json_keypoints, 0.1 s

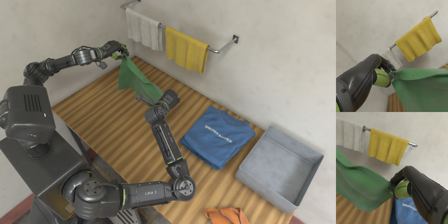R 577 -63 1117, 42 40 -82, 89 -2 45, 0, tips 15 41 123, 19 58 126, 4 53 125, -13 49 121, -28 51 110. L 587 234 1217, 60 -3 -80, -80 2 -60, 0, tips 17 -44 122, 21 -60 126, 3 -58 125, -12 -52 121, -27 -55 110. Base. Camera 11 -575 1924, 48 43 -76, 67 -75 0
{"right": {"points": [527.2, -111.3, 1215.3, 568.4, -62.9, 1113.0, 586.3, -63.4, 1121.9], "thumb": [15.5, 41.4, 123.2], "index": [18.8, 58.3, 126.0], "middle": [3.9, 53.5, 124.7], "ring": [-12.9, 49.4, 121.3], "little": [-27.9, 50.8, 109.5]}, "left": {"points": [514.3, 237.9, 1313.0, 578.7, 234.0, 1211.4, 594.6, 233.5, 1223.5], "thumb": [17.0, -44.4, 121.6], "index": [21.3, -60.3, 125.9], "middle": [3.1, -58.2, 125.0], "ring": [-12.2, -52.4, 121.3], "little": [-27.1, -54.7, 109.5]}, "base": [0.0, 0.0, 0.000]}

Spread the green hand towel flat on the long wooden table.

{"right": {"points": [531.1, -109.5, 1229.7, 576.5, -70.2, 1125.3, 594.0, -70.0, 1134.9], "thumb": [19.8, 73.9, 105.3], "index": [20.1, 35.4, 116.4], "middle": [4.7, 43.9, 119.8], "ring": [-12.9, 49.8, 121.4], "little": [-27.8, 50.7, 109.5]}, "left": {"points": [522.0, 244.4, 1299.5, 583.5, 238.8, 1196.1, 599.8, 237.9, 1207.8], "thumb": [19.5, -71.4, 106.6], "index": [19.8, -37.8, 116.4], "middle": [4.3, -49.1, 120.6], "ring": [-12.2, -52.3, 121.2], "little": [-27.0, -54.7, 109.6]}, "base": [0.0, 0.1, 0.000]}
